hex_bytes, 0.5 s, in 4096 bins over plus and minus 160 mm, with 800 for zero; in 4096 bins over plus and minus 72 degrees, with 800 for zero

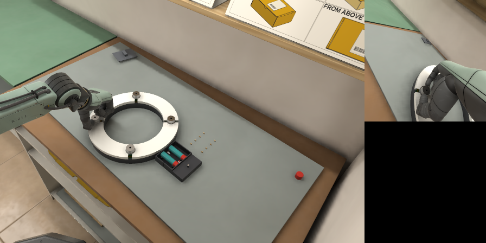R -248 702 668, 0 100 0, 33 0 94, 16, tips 23 32 128, 23 81 131, 8 53 89, -14 48 80. Base. Camera 1510, 4 72 69, 100 -5 0

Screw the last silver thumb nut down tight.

8108197FC7FE8074C3DD9800800800800800800800800800800800800800800800
